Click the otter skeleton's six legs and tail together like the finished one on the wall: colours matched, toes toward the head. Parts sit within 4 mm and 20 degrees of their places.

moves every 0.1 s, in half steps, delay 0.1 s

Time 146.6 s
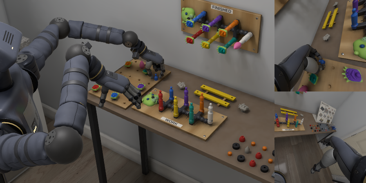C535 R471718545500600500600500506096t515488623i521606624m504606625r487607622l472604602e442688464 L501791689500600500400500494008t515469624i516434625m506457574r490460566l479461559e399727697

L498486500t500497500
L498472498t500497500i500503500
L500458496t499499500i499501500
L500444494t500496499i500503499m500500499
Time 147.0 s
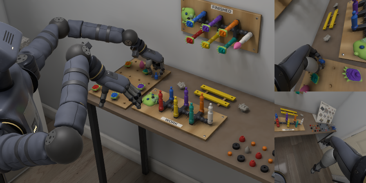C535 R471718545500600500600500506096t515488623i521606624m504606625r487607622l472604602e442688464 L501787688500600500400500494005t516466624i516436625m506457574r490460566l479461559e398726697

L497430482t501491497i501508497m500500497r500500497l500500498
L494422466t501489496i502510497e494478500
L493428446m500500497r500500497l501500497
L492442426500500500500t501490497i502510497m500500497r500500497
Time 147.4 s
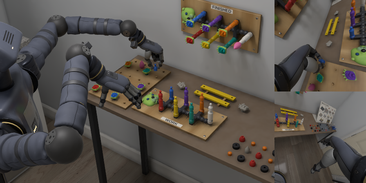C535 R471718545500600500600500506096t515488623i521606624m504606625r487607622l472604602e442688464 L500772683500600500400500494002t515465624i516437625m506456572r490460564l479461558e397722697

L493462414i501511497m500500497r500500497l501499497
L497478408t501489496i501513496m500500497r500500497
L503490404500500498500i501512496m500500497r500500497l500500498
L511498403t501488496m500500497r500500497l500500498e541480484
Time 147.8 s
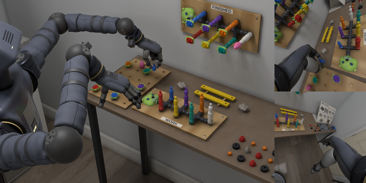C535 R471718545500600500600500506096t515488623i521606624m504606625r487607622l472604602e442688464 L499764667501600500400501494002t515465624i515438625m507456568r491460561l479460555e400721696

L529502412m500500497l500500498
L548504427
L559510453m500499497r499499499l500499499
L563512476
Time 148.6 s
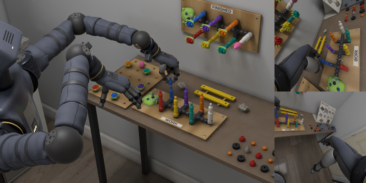C535 R471718545500600500600500506096t515488623i521606624m504606625r487607622l472604602e442688464 L516768644501600500400501494003t515465624i515438625m507455563r490459557l478459552e422718685

Lr500498499
hold
hold
hold
L498506502500500496500t501486496i502514496
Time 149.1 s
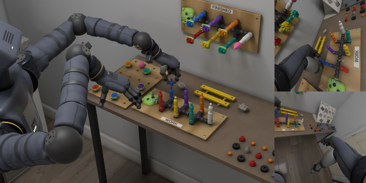C535 R471718545500600500600500506096t515488623i521606624m504606625r487607622l472604602e442688464 L516769644501600500400501494003t515465624i515438625m507455563r490457556l478458551e422718685

L494512502500500494500t501485495
L494516502500500496500
L498514500t501489496i502511496
L500512500t500496499i500504499
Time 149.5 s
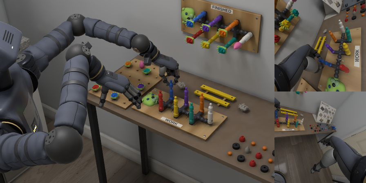C535 R471718545500600500600500506096t515488623i521606624m504606625r487607622l472604602e442688464 L516771645504600500400504494003t515464624i515438625m507455563r490457556l478458551e421719686

Lt500501500i500499500
Lt500502500i500498500
L500498500t500502500i500498500
L504488500500500504500
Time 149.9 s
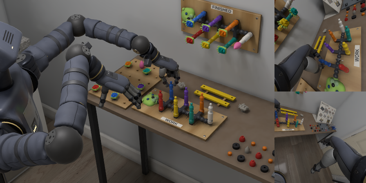C535 R471718545500600500600500506096t515488623i521606624m504606625r487607622l472604602e442688464 L516772645504600500400504494006t515467624i515435625m507455563r490457556l478458551e421720686

L506478500498500508500t500497500i500503500m499501512r500503510l501503509
L504482498
L502494498500500502500i500504500
Lt500497500i501504500
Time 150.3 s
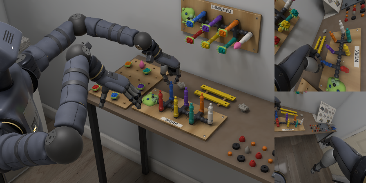C535 R471718545500600500600500506096t515488623i521606624m504606625r487607622l472604602e442688464 L517769644501600500400501494002t515464624i515438625m506457574r490460565l479461559e422718685

Li501504500
Lt499497500i500504500
Lt500497500i500504500
Lt500498499i500502499
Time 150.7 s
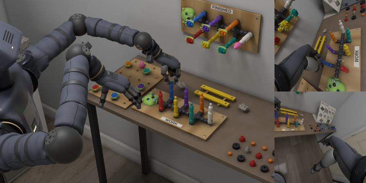C535 R471718545500600500600500506096t515488623i521606624m504606625r487607622l472604602e442688464 L517769645500600500400500494000t515462624i516441626m506456575r490460566l479461560e422718685

Lt501492497i501508497m500500497r500499498l500499498
Lt502486494i503514494r500500497l501500497
L500502500t502485494i503515494
L498514502500500502500m501500497r500500497l501500497
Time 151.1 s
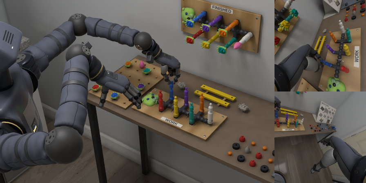C535 R471718545500600500600500506096t515488623i521606624m504606625r487607622l472604602e442688464 L517769645500600500400500494000t516460623i517443625m506456572r490460563l479461557e422718685

L498526504500500504500m501500497r500500497e504502498
L498532504500500504500m500500497l500500497e504502498
L498540506500500506500m500500497r500500497l500500498
L498540506
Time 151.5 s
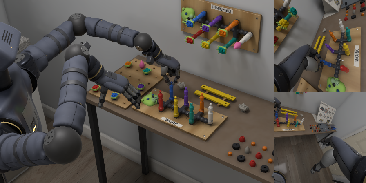C535 R470718544500600500600500506096t515488623i521606624m504606625r487607622l472604602e442688464 L516771645500600499400500494000t515460623i517444624m506456568r491460560l479461554e423718685

Lt501492498i500509497m500500497r500499498l500499498
Lt500497500i499504499m500500497l500499499
Li500504499m500500499r499498500l500499500
L498536506
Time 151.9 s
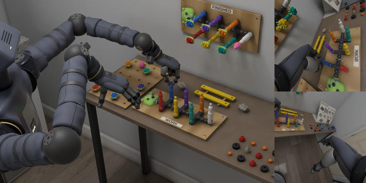C535 R470718544500600500600500506096t515488623i521606624m504606625r487607622l472604602e442688464 L516771645500600499400500494000t514461623i516444624m507456565r490459558l479460553e423718685

L500524504502500502500m500500503r500499502l500500502
L500508500502500500500t501497499i500503499m500500502r500500501l500500501
L502506500500500500500t500499500i500501500m500500499
L502504500t500501500i500499500r500500499l500500499
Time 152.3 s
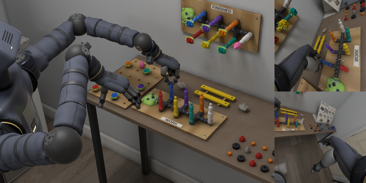C535 R471718545500600500600500506096t515488623i521606624m504606625r487607622l472604602e442688464 L517770645500600500400500494000t514462624i516444624m507456567r490459560l478460554e422718685

L500502500t500501500i500497500
Lt500503500i499496500r500500499
L500502500t500504500i499495500
L500498500t500506500m500500502r500501501l501500501
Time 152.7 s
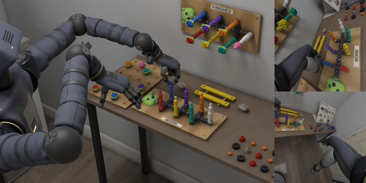C535 R471718545500600500600500506096t515488623i521606624m504606625r487607622l472604602e442688464 L516771645500600500400500494001t514465624i516440624m507456565r490459559l478460554e422718685

L500486500t501516500i500488501m500502504r500502503l501501503
L498474500t501513500i500490501m500502504l500501504
L484468499i500491501m500502504r500501503l500501504
L466468498m500499505r500500502l500500503
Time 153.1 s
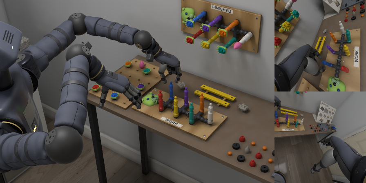C535 R471718545500600500600500506096t515488623i521606624m504606625r487607622l472604602e442688464 L516767645500600500400500494019t515478624i516430625m507458569r490461562l478461557e422717685

L438476499r500500502
L414488501t500500501r500500502e440498533
L400496508e424504538
L399496518r500500502e418516537
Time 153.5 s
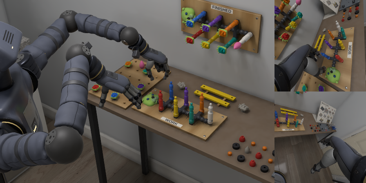C535 R471718545500600500600500506096t515488623i521606624m504606625r487607622l472604602e442688464 L501763645501600500400501494022t515479624i515427625m507457574r490461564l478461559e413716690

L418500547r500499501e414520533
L440500575r500499501
L459500594
L474502602
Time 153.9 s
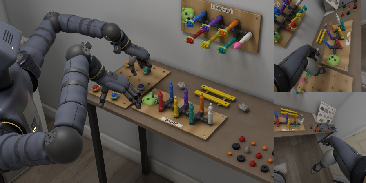C535 R471718545500600500600500506096t515488623i521606624m504606625r487607622l472604602e442688464 L484762659501600500400501494022t515479625i515427625m507457574r490460566l479461559e389722699

L484502605
L492500605
L498500604
L502500606
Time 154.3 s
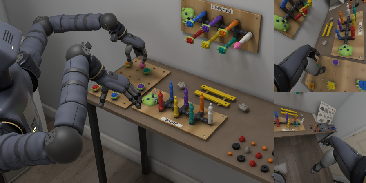C535 R471718545500600500600500506096t515488623i521606624m504606625r487607622l472604602e442688464 L481762682500600499400500494022t515479625i515427625m507457574r490460566l479461559e380726700

L508500606
L510506604
L511520598
L511536590
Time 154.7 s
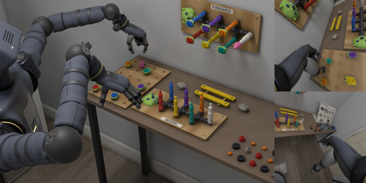C535 R471718545500600500600500506096t515488623i521606624m504606625r487607622l472604602e442688464 L483763703500600499400500494022t515479625i515427625m507457574r490460566l479461559e380726700

L510552566
L506564540
L503560518
L500546504
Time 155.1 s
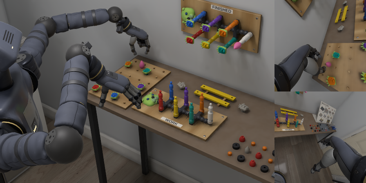C535 R471718545500600500600500506096t515488623i521606624m504606625r487607622l472604602e442688464 L485777716500600499400500494022t515479625i515427625m507457574r490460566l479461559e383727700

L500524498
hold
hold
hold
L500516498502500500500
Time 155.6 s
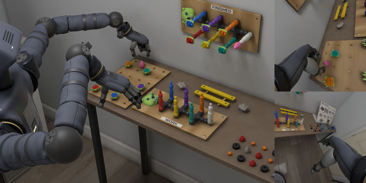C535 R471718545500600500600500506096t515488623i521606624m504606625r487607622l472604602e442688464 L485780715500600499400500494022t515479625i515427625m507457574r490460566l479461559e383727700

L500532498
L500536498
L500530500t500495500i499504500
L502520500t500494500i499505500
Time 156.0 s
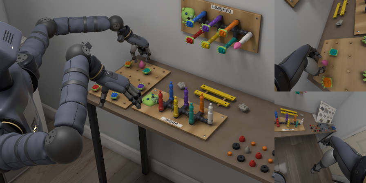C535 R471718545500600500600500506096t515488623i521606624m504606625r487607622l472604602e442688464 L485786715500600500400500494022t515479625i515427625m507457574r490460566l479461559e384728700

L500510500t500494500i500505500
Lt500495500i500506500
L500500500t500495500i500506500
Lt500495500i500506500
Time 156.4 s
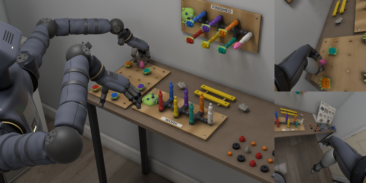C535 R471718545500600500600500506096t515488623i521606624m504606625r487607622l472604602e442688464 L485788715500600500400500494011t515472625i515434626m507457574r490460566l479461559e384728700

Lt500495500i501506500
Lt500496499i501505499
L500498500t501488496i502512496m500500498r500500498l500500499
L498488500t502481493i503518493m500500497r500500497l501500497
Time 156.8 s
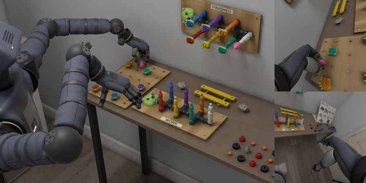C535 R471718545500600500600500506096t515488623i521606624m504606625r487607622l472604602e442688464 L485788715500600500400500494008t515470625i515437626m507457574r490460566l479461559e384728700

L500474500t502479492i503519492
L500454496t502479493i503520493m500500497r500500497
L500440492m500500497r500500497l501500498
L503424482m500500497l500500498
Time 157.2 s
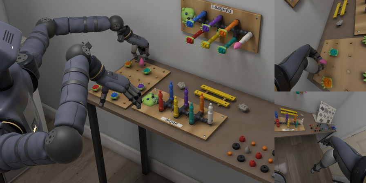C535 R471718545500600500600500506096t515488623i521606624m504606625r487607622l472604602e442688464 L485781715500600500400500494006t515468624i515439625m507456570r491460562l479461556e383727700

Re500500500 L504416468t503479493m500500497r500500497l500500498e500484500
L507418450m500500497l500500498
L512426431m500500497r500500497l500499498
L515446417
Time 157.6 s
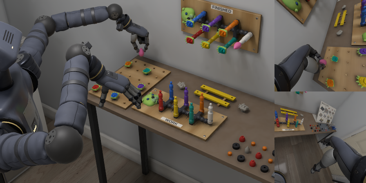C535 R471718545500600500600500506096t515488623i521606624m504606625r487607622l472604602e442688464 L486764706500600500400500494006t515468624i515439626m507456566r491460559l479461554e384724699

L517460409m500500497r499499498l500499498
L519474403
L520484401
L524494400m499499499r500498499l500499499e536480492
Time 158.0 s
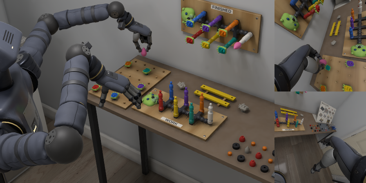C535 R471718545500600500600500506096t515488623i521606624m504606625r487607622l472604602e442688464 L490756686500600501400500494006t515468624i515439626m507456563r490459557l479459552e389722699

L528498400
L530498400
L533502402
L539502406
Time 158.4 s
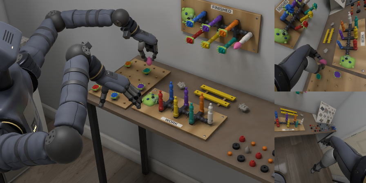C535 R471718545500600500600500506096t515488623i521606624m504606625r487607622l472604602e442688464 L497755664500600501400500494006t515468624i515439626m506455563r490458556l478459551e401717695

L545500407e570474468
L549500407e572472462
L551498411e576474454
L557500415
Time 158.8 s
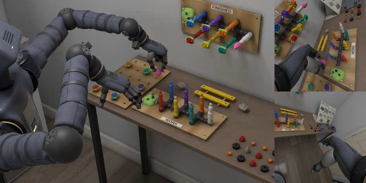C535 R471718545500600500600500506096t515488623i521606624m504606625r487607622l472604602e442688464 L505755646500600501400500494006t515468624i515439626m506455563r490458556l478459551e413713689

L564500420
L568502426
L572500430
L576500432
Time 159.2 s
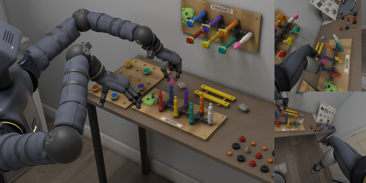C535 R471718545500600500600500506096t515488623i521606624m504606625r487607622l472604602e442688464 L521755627500600501400500494006t515468624i515439626m506455563r490458556l478459551e435710673

L581500435e565496416
L583504439e561500410
L583504443
L575508452
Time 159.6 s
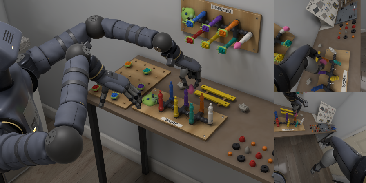C535 R471718545500600500600500506096t515488623i521606624m504606625r487607622l472604602e442688464 L537756614500600501400500494006t515468624i515439626m506455563r490458556l478459551e445710658

L566508460
L547516473
L527520484
L512512495
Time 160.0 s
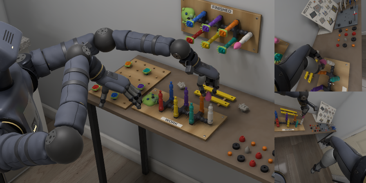C535 R471718545500600500600500506096t515488623i521606624m504606625r487607622l472604602e442688464 L552759604499600501400499494006t515468624i515439626m506455563r490458556l478459551e455715638

hold
hold
L500500502t504480493r500499500
hold
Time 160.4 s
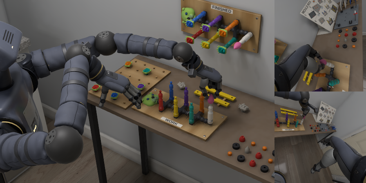C535 R471718545500600500600500506096t515488623i521606624m504606625r487607622l472604602e442688464 L552760604500600501400500494006t515468624i515439626m506455563r490458556l478459551e455715637

L500506504498500500500t504478492i504520492
L500510506
L500514504498500500500
L500516500
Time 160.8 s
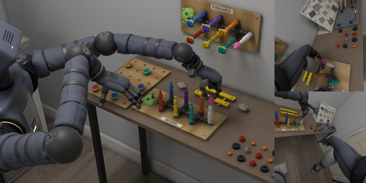C535 R471718545500600500600500506096t515488623i521606624m504606625r487607622l472604602e442688464 L553761605500600500400500494006t516468624i517439626m506455563r490457556l478459551e455716638

L500520500
L500524502500500502500
L500532502500500504500
L502540502502500506500
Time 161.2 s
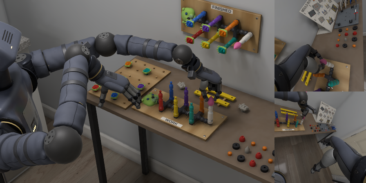C535 R470718545500600500600500506096t515488623i521606624m504606625r487607622l472604602e442688464 L553763605501600499400501494006t516468624i518438626m506455563r490457556l478459551e455718638

L502540502t502479492i502522491
hold
L502538504
hold
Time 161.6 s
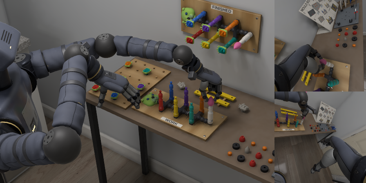C535 R470718545500600500600500506096t515488623i521606624m504606625r487607622l472604602e442688464 L553763605500600499400500494006t515469624i517439625m506455563r490457556l478459551e456718637

L500534504
L500522502500500502500
L500510500500500500500t501483495i501516495
L500506500t500494499i500505499
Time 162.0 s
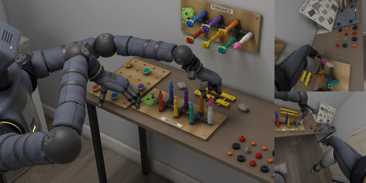C535 R471718545500600500600500506096t515488623i521606624m504606625r487607622l472604602e442688464 L553763605501600499400501494006t515469624i517439625m506455563r490457556l478459551e455718638

L500504500t500501500i500499500
Lt501502500i501498500
L500504500t501503500i501497500
L500502500t500504500i500496500
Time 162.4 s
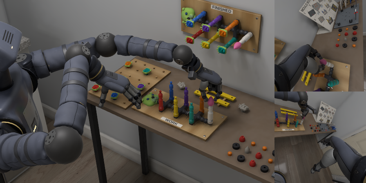C535 R471718545500600500600500506096t515488623i521606624m504606625r487607622l472604602e442688464 L553763605500600499400500494010t515471624i518436625m506455563r490457556l478459551e455718638

L500498500t500504500i499496500m500501503r500501502l500501501e498490498
L500486500t500511500i499489500m500501506r500500504l501502505
L496474500500502500500t500509500i499491500r500501505l500501504
L486466507500504500500i499493500m500500506r500501503l500501503
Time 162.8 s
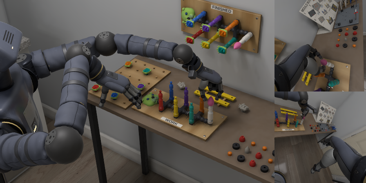C535 R471718545500600500600500506096t515488623i521606624m504606625r487607622l472604602e442688464 L553762605500600500400500494021t515478624i517429626m506456567r490457559l479460553e455716638

L473464518500508500500i499497500m500500506r500503504l500501504
L450474533500512500500i499499500l501501504
L428486544500516500500m500500503r500502503l501500504
L417494553498518500500r500500502
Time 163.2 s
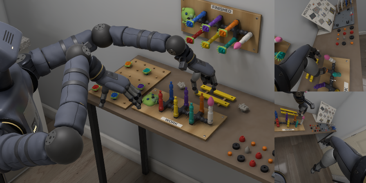C535 R471718545500600500600500506096t515488623i521606624m504606625r487607622l472604602e442688464 L544756609500600500400500501027t515483624i516424625m506457573r490460564l479461558e451712648

L413498557498518500500e438496602
L415500561500518500500r500499501e433498592
L417500563500518502500e429506584
L420500567500516502500r500500501e426510576
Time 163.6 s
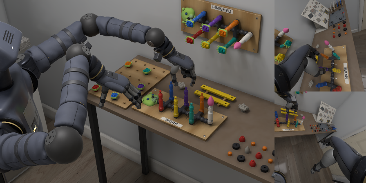C535 R471718545500600500600500506096t515488623i521606624m504606625r487607622l472604602e442688464 L524755624501600500401501516027t515483624i515424625m506457574r490460565l479461560e433712675

L424502570500516502500
L430502576500518502500
L434500582500518500500
L441500585500518500500
